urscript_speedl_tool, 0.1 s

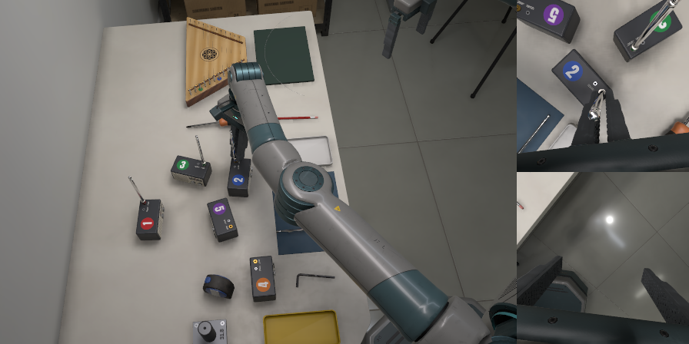R 363 914 946, 0 100 0, 77 0 64, 128. L -101 1053 676, -15 97 -18, -77 0 63, 10. Camera 1126, -4 86 51, 100 4 0

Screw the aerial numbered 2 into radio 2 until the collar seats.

speedl(in_tool([-0.003, -0.001, -0.003, 0.00, 0.00, 0.00]), a=5) # right
rq_move(0) # right
speedl(in_tool([-0.001, -0.017, 0.004, -0.38, 0.02, 1.57]), a=5) # left
rq_move(255) # left
